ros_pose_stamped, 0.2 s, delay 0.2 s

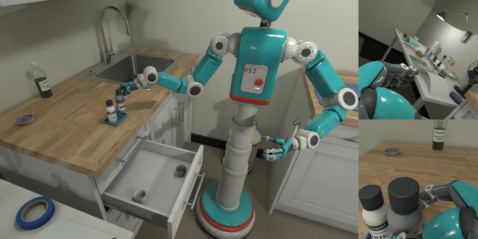R 268 -515 1004, 76 -17 -62, -21 -98 0, 29, tips 10 8 82, 16 47 83, 4 47 83, -6 27 39, -14 25 35. L 340 75 986, 10 -99 0, -99 -10 1, 63, tips 10 8 81, 14 -69 82, 3 -70 83, -8 -70 80, -19 -69 68. Camera 924 -5 1451, -77 -28 -58, -35 94 0
right_pose: {position: {x: 0.2678, y: -0.5150, z: 1.0038}, orientation: {x: 0.896, y: -0.094, z: 0.432, w: 0.047}}
right_gripper: {position: 0.0290}
right_thumb: {thumb_x: 0.0100, thumb_y: 0.0084, thumb_z: 0.0823}
right_index: {index_x: 0.0156, index_y: 0.0474, index_z: 0.0834}
right_middle: {middle_x: 0.0043, middle_y: 0.0472, middle_z: 0.0826}
right_ring: {ring_x: -0.0061, ring_y: 0.0266, ring_z: 0.0388}
right_little: {little_x: -0.0136, little_y: 0.0254, little_z: 0.0355}
left_pose: {position: {x: 0.3398, y: 0.0755, z: 0.9864}, orientation: {x: 0.529, y: -0.470, z: 0.523, w: 0.476}}
left_gripper: {position: 0.0634}
left_thumb: {thumb_x: 0.0099, thumb_y: 0.0076, thumb_z: 0.0813}
left_index: {index_x: 0.0139, index_y: -0.0694, index_z: 0.0821}
left_middle: {middle_x: 0.0026, middle_y: -0.0697, middle_z: 0.0827}
left_ring: {ring_x: -0.0083, ring_y: -0.0702, ring_z: 0.0802}
left_little: {little_x: -0.0186, little_y: -0.0686, little_z: 0.0676}

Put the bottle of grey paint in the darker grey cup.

right_pose: {position: {x: 0.2371, y: -0.4318, z: 1.0084}, orientation: {x: 0.902, y: 0.016, z: 0.432, w: -0.006}}
right_gripper: {position: 0.0142}
right_thumb: {thumb_x: 0.0110, thumb_y: 0.0187, thumb_z: 0.0812}
right_index: {index_x: 0.0150, index_y: 0.0426, index_z: 0.0824}
right_middle: {middle_x: 0.0042, middle_y: 0.0431, middle_z: 0.0815}
right_ring: {ring_x: -0.0062, ring_y: 0.0267, ring_z: 0.0385}
right_little: {little_x: -0.0134, little_y: 0.0255, little_z: 0.0355}
left_pose: {position: {x: 0.3392, y: 0.0762, z: 0.9865}, orientation: {x: 0.528, y: -0.470, z: 0.523, w: 0.476}}
